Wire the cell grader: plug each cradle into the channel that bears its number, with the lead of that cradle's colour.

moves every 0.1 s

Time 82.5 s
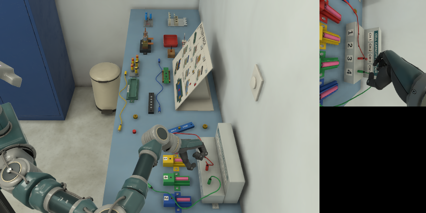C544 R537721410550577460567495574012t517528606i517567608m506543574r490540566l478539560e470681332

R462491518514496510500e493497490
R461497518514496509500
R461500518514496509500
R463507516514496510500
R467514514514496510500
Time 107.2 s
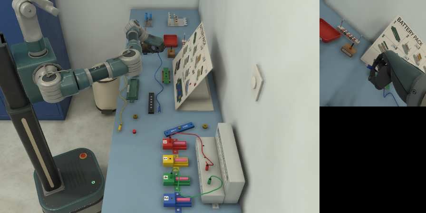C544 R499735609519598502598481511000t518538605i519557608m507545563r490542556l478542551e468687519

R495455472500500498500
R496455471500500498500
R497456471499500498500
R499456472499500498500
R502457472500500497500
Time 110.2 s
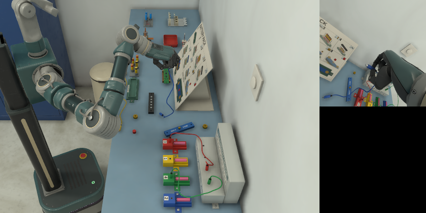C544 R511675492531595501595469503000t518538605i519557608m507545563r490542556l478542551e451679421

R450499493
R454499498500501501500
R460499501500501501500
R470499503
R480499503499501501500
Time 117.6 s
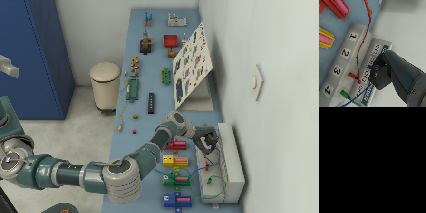C544 R554729429561560448552519583000t518538605i519557608m507545563r490543556l478542551e475673363

R502518500
R500511500
hold
hold
hold
hold
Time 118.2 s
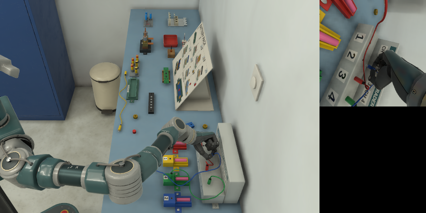C544 R555735429561560448552519584000t518538605i519557608m507545563r490543556l478542551e476675364

hold
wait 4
R500500507
R501501513
R500502516
R500502513
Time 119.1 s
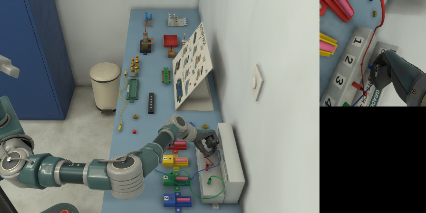C544 R556736433561560448552519584000t518538605i519557608m507545563r490543556l478542551e477675368

R499503508
R497503504
R496503501
R494502500
R492500499
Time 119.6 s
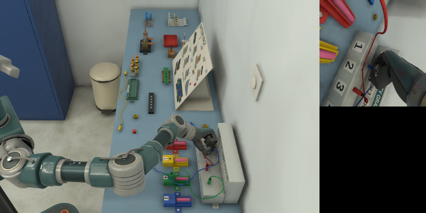C544 R555738435561560449552519584000t518538605i519557608m507545563r490543556l478542551e477676370

R491499499
R490499500
R490499500
R490499500
R490499499
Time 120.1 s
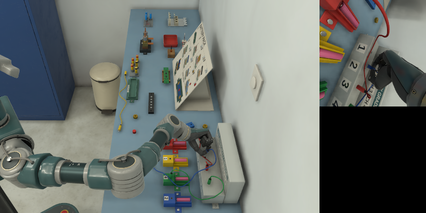C544 R550737435562560449551519584000t518538605i519557608m507545563r490543556l478542551e477676368

R490499499
R491499499
R494496499
R498493499
R503493499
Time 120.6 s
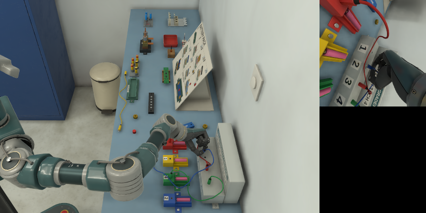C544 R547736434562560449551519584000t518538605i519557608m507545563r490543556l478542551e476675366

R507495497
R510497495
R512499494
R513500494
R512499495
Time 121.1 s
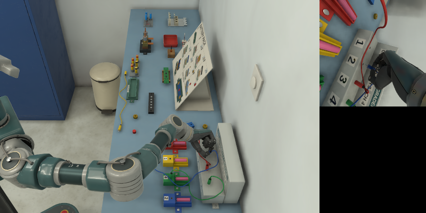C544 R554735432561560448552519583000t518538605i519557608m507545563r490543556l478542551e476675366

R506499497
R501499499
R499499500t504525482i507472474
hold
hold
R498502500503501499500
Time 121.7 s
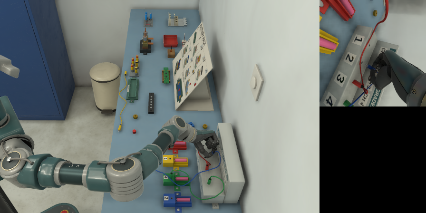C544 R556735431561560448552519584000t518538605i519557608m507545563r490543556l478542551e476676366

R497505500505502499500
R496506499
R496504500501501499500
R496503501
R496503501500500500500
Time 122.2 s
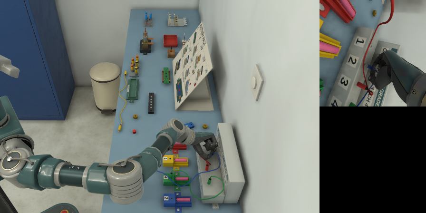C544 R555738431561561450554514583000t518538605i519557608m507545563r490543556l478542551e476677365

R496504501
R495502501
R492501502502500500500
R489501502505500500500
R487501503506500499500
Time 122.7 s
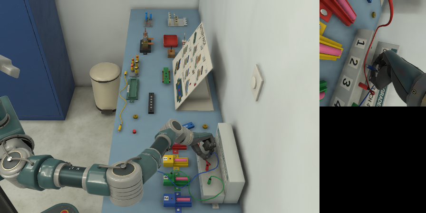C544 R553738431561563452554511583000t516538605i519557608m507545563r490543556l478542551e476678363

R486501504505499499500
R489502504503499500500
hold
hold
hold
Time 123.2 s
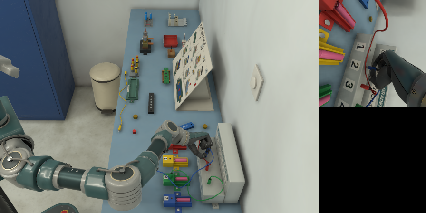C544 R550738432562564456554506584000t517538605i518559608m507545563r490543556l478542551e476678361

hold
R495503500502500501500t506524483i508470472
R494504499504500500500
R494506499504500500500
R494508500504500500500
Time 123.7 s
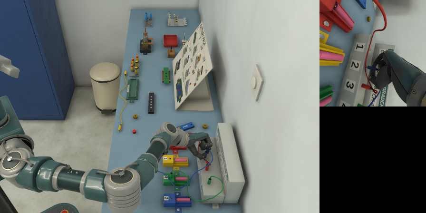C544 R550738432563566458554502584000t517539605i518559608m507545563r490543556l478542551e475679359

R495510500503499501500
R496512499502499501500t505526479i508469475
R497513498
R498514498
R497513498
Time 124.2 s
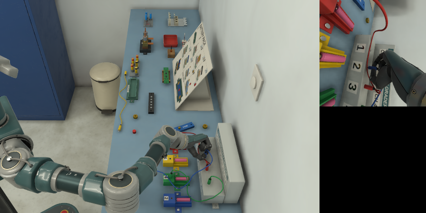C544 R549740432564567462554497584000t516540604i518560608m507545563r490543556l478542551e475681358

R497512499
hold
hold
R498504501t506522484i507471478m500500501r500500501l500500501
R500500503t504511493i504483489m500499505r500499502l501499503
R500499503t502495501i500500498m500500506r500499505l501498506
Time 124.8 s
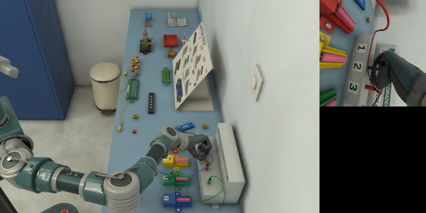C544 R549740432563568462554497584000t516539604i518560608m507545563r490543556l478542551e475681358

Rt501489503i499507500m500498508r500498505l501498507
Rt502489503i499509500m500499507
R499499500t501490503i499508501r500499503l500499504
Rt500497500i499503500m499500504r500500503l500500502
R499499499t500501499i500500501m499501504r500500502l500500501
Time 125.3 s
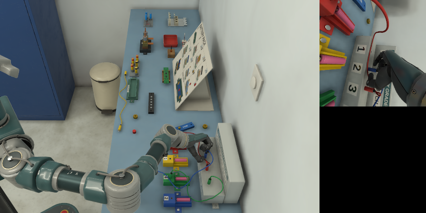C544 R549740433563568462553498585015t518525608i517567608m507543572r490541563l478539559e475681359

R496498501i500499500m499501504r500500502
R493494503r500500502
R490486506
R486477508m500500499r500499501
R483468507502499502500
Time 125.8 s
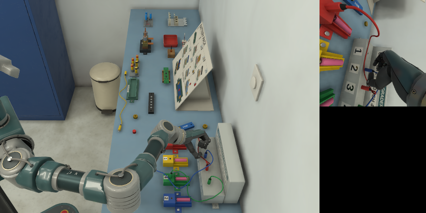C544 R546734435563568462554498584013t518527607i517567608m506544576r490541566l478539560e475678358

R481464506505499505500e494483491
R478465505509498508500
R474471505511497511500
R470481504512496512500
R467489505512496512500
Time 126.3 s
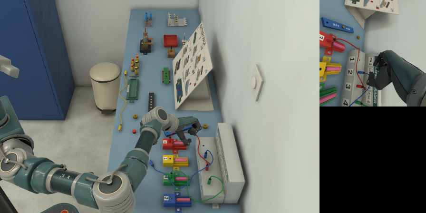C544 R535720438554580475551493586012t518528607i517567608m506544575r490540566l478539560e471673350

R465496505512496512500
R464502505512496512500
R467511505512496512500
R472518504512496513500
R476526504512496513500
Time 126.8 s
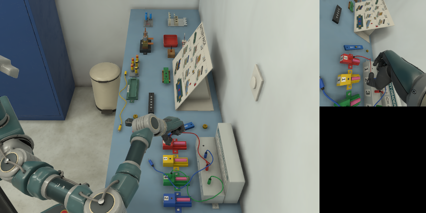C544 R515723442533594500546484587012t518528607i517567608m506544575r490540566l478539560e467678340

R479531503512496512500
R484530499511497511500
R488526495509497509500
R492520495507498507500
R495514496505498505500
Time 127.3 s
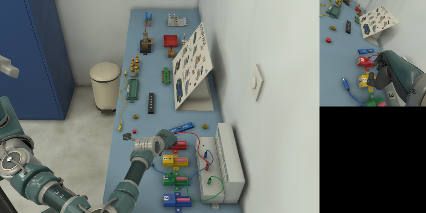C544 R507738441514597520545476586012t518528607i517567608m506544575r490540566l478539560e463685334

R497507497
R499501499501500501500
hold
hold
R494505499499503500500
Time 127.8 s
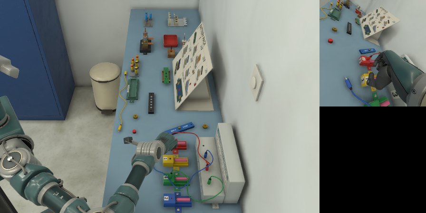C544 R506740441511597522545475586012t518528607i517567608m506544575r490540566l478539560e462686333

R489511496498507501500
R484516494497511502500
R481520492496514502500
R479523492496516502500
R479524492496517502500e503504504
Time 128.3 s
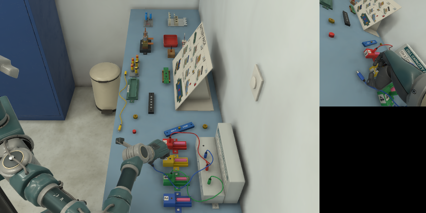C544 R498749437512598514563481575012t518528607i517567608m506544575r490540566l478539560e462689332

R484522494498512502500e503503505
R491519497499506501500
R496514499
R498509500
R499505500
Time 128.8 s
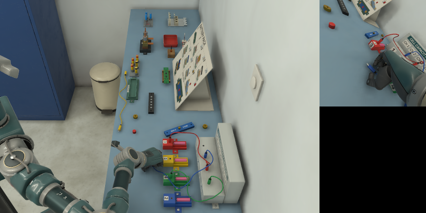C544 R494758435512599511572484568012t518528607i517567608m506544575r490540566l478539560e463690334

R499503500
hold
hold
Rt500504501i501495500
R500502500
R500501500i500495500
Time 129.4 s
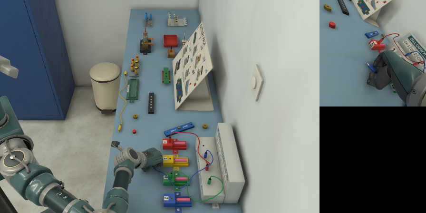C544 R494759435512599510572484568008t517530606i518563608m506543575r490540566l478539560e463690334

Ri500495500
Rt500502500i500495500
R499500500t500502500i501495500
Rt500503500i501494499
Rt500499500i500499499
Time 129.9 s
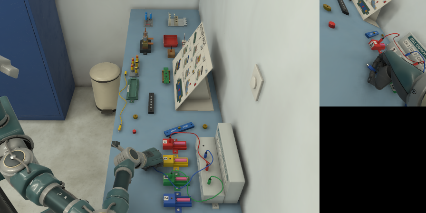C544 R494759435512599510572484568002t517533606i518558609m506543575r490540566l478539560e463690334

Rt501510495i502489493m500500498r500500499l501500499
R499501500t503521487i504480485m501500497r500500497l501500497
Rt505529480i507475479m501500497
Ri506476480m500500497r500500497
Ri506474479m500500497r500500497l500500498
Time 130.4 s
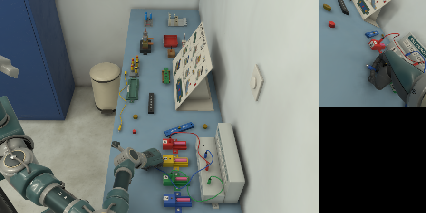C544 R494759435512599511572484568000t518537604i519556607m507543571r490540563l479539557e463690334

R499501501m500500497l500500498
Rm500500497r500500497l500500498
Rm500500497r500500497l501501498
hold
Rm500500497r500501498l500501498
hold
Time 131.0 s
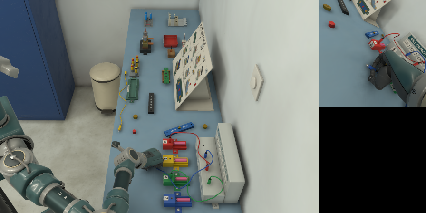C544 R494759435512599511572484568000t518537605i519556607m507544565r491540558l479541553e463690334

hold
R498495500i507473478m500501498r499501499l500501498
R498489500
R499482500499501499500
R500476499497501499500t505526480r500501499
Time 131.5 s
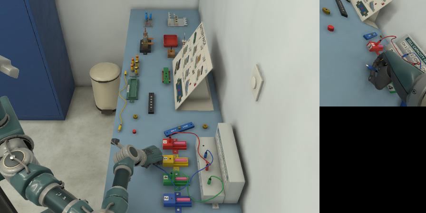C544 R494754435512599509572485567000t517537605i519556607m507544563r490541557l478542551e463690333

R501470495493502498500
R503467490489503497500
R504465487486504496500
R505466485484504495500
R506469482483504495500
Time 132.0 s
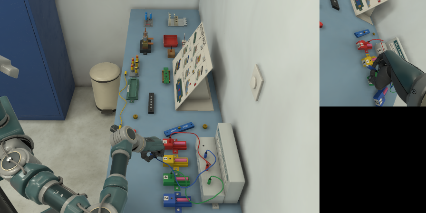C544 R497736427519597486576495565000t517537605i519557607m507544563r490542556l478542551e464684335

R508474478483505495500e502486505
R511479474483505495500
R513485470483505495500
R513490467483505496500
R514494467484504495500
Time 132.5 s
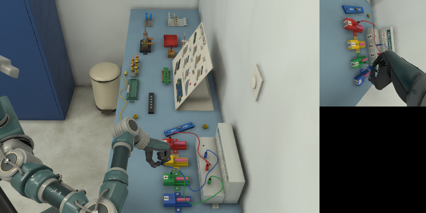C544 R504727410524586455582507557000t517537605i519557607m507544563r490542556l478542551e464679336

R514499467484504495500
R514504468483505495500
R515510469483505495500
R515514470484504495500
R513518474487503496500e499503498
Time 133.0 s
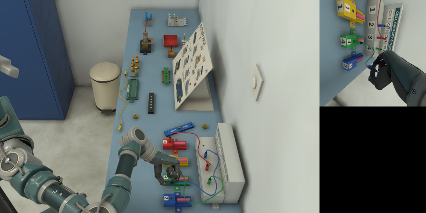C544 R513731392526566430587516547000t517537605i519557607m507544563r490542556l478542551e463681334

R509521480490503497500
R506522488494502498500
R503523494
R502518498
R501513499t505527479i507472477m500501500r500501499
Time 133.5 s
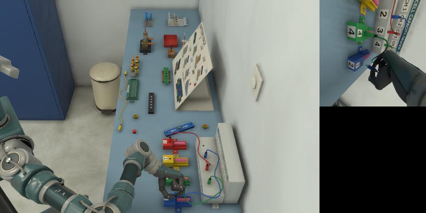C544 R517742386526560424588517544000t517537605i519557607m507545563r490542556l478542551e464683335

R499506500
hold
hold
hold
hold
R501502500501499499500
